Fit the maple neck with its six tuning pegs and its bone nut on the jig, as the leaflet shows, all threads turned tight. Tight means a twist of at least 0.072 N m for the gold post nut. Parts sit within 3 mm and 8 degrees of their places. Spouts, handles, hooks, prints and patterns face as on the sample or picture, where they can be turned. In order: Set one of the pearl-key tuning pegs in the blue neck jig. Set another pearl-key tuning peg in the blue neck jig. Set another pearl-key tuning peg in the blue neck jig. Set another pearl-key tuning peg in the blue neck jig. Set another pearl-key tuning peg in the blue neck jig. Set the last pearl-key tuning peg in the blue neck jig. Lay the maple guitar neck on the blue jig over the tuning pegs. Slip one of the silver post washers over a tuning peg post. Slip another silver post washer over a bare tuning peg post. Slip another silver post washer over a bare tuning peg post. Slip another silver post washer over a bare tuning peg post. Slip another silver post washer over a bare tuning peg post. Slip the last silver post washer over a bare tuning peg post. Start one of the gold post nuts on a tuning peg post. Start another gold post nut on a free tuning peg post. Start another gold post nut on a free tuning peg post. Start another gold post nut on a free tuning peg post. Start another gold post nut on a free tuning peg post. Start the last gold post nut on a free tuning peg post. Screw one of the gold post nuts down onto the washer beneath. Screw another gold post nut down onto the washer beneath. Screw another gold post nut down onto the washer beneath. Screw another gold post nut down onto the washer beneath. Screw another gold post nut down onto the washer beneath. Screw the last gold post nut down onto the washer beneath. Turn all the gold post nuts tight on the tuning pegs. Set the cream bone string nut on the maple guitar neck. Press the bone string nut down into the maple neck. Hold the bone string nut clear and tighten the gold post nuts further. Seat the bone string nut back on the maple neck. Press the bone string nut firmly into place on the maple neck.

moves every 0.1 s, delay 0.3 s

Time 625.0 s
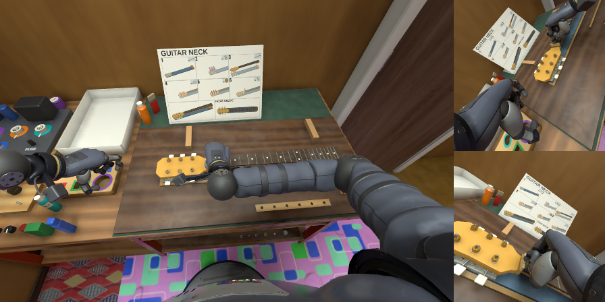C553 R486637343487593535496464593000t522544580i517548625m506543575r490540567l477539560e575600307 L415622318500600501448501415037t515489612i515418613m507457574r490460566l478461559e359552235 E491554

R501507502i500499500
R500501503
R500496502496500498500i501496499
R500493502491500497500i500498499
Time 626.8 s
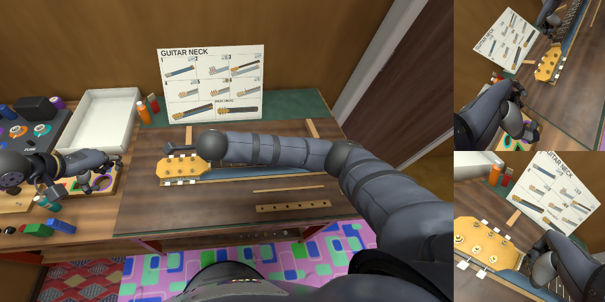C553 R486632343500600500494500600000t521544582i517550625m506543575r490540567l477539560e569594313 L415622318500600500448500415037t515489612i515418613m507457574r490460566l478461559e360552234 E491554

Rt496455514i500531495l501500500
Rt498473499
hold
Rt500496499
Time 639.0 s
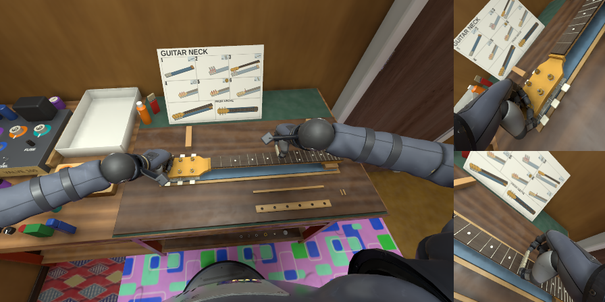C553 R544629347499600500494500600024t516520624i516572625m506545563r490543556l478542551e620574287 L449644335501600502464502407002t518466606i518443608m507457572r490460564l479461558e375580266 E491554

L500501500500505500500m500500497l501499498
L500501500500509500500i505522483m500500497r500500497l500499498
L501501500500515500500
L501502500500520500500m500500497r499500497l500500498
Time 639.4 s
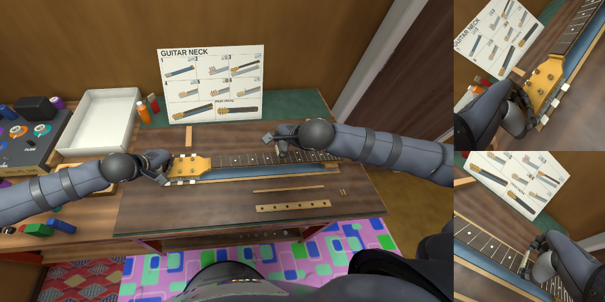C553 R544629347499600500494500600024t516520624i516572625m506545563r490543556l478542551e620574288 L449644335501600502460502408001t518466606i519443609m507457568r491460561l479460555e375579266 E491554

L501502500500522500500
L502502499500522500500m500499497r500499498l500499498
L502502499500522500500
L502502499500522500500
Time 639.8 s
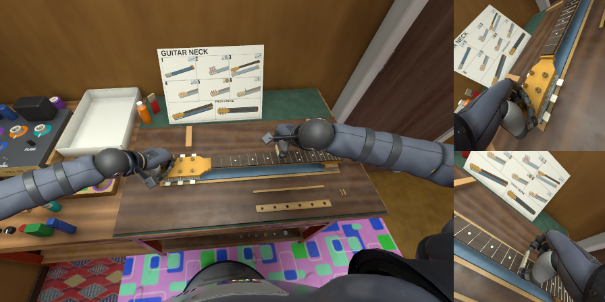C553 R544629347500600500494500600024t516520624i516572625m506545563r490543556l478542551e620574288 L449644335501600502439502421002t521466607i518443609m507457565r490460558l479459553e374574268 E491554

L502502498500518500500t498477485i505523482m500499499r499499499
L502502498500513500500
L502502498499507500500
L502502498499503500500r500498499
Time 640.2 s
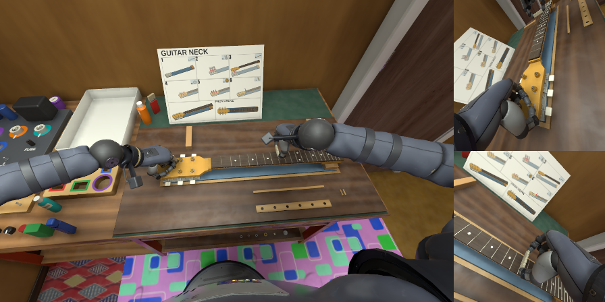C553 R544629346500600500494500600024t516520624i516572625m506545563r490543556l478542551e620574287 L449644336502600502419503442002t522466607i518443609m507455563r490459557l478458551e374569271 E491554

hold
hold
L502502497500499500500t499482490i504518487
L502502497500497500500t500494497i501507496r500501500e500498501
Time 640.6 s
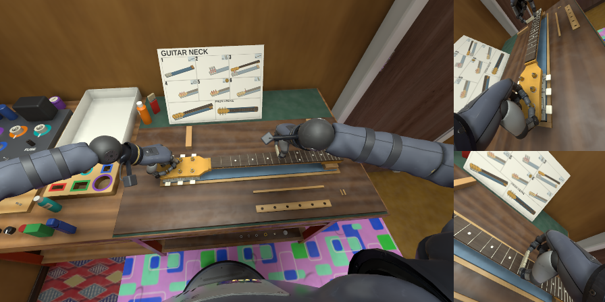C553 R544629347500600500494500600024t516520624i516572625m506545563r490543556l478542551e620574287 L450644336502600502415503447002t520466607i518443609m507455563r490457556l478458551e374569272 E491554

L502502497500497501500t501501500i500499500
L502501497499497501500t502503500i500498500
L502496497499498500500t502504501i500496500
L503491499500497500500t501504500i499496499
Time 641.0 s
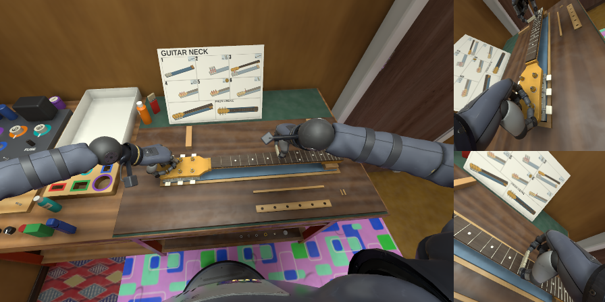C553 R544628346500600500494500600024t516520624i516572625m506545563r490543556l478542551e620574287 L450644335502600502417503444004t519467607i518442609m507455563r490458556l478458551e374568272 E491554

L510491501500491500500t499504500i499494499m500501505r500501504l500501501
L519495501500484500500t498500499m500502507l501502505
L524501501500482501500i500498499m500502507r500501507l500501504
L522505502500483501500t498499500m500500506l500501502
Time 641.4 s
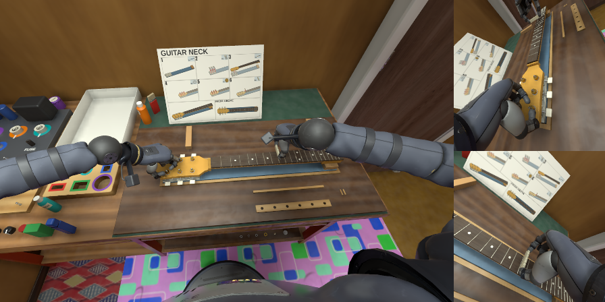C553 R544628347500600500494500600024t516520624i516572625m506545563r490543556l478542551e620574288 L451641335502600501421502438010t520471607i518437609m507455564r490458557l478459552e374568272 E491554

L514509502500489500500m500500505l500500502
L505511501501495499500t499496500i500504500r500500503l501501504
L499508500t500495500i501505500
L499504500500501500500i501505500
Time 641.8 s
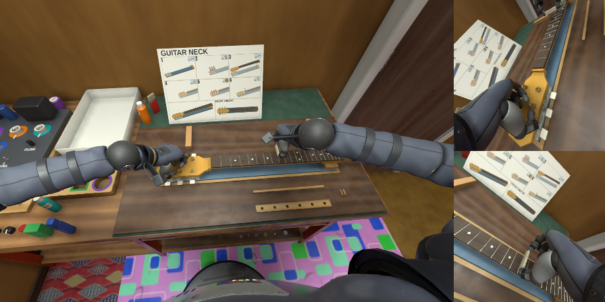C553 R544628347499600500494500600024t516520624i516572625m506545563r490543556l478542551e619574287 L460643336501600501438502422010t518471607i518435608m507457573r490459564l478460556e378574275 E491554

Li501505500
L501501500t500503500i500505500
Li500505500
Lt500496498i500504498
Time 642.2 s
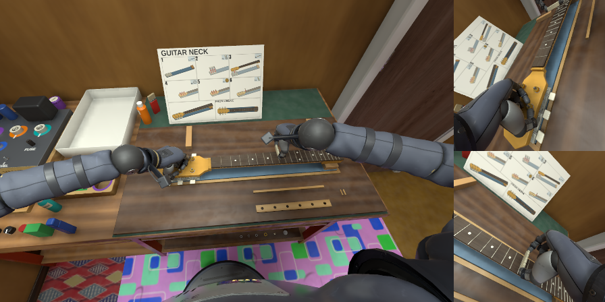C553 R544628347500600500494500600024t516520624i516572625m506545563r490543556l478542551e620574288 L460644336501600502437502422003t518467607i519441608m507457574r490459566l479461559e379576275 E491554

Lt501486493i502511492m500500498r500500498l500499498
Lt502479488i504517486m500500497r500500497
Lt503478487i505519485m500500497l501500497
Lt503477486i505522484m500500497r500500497l501500498
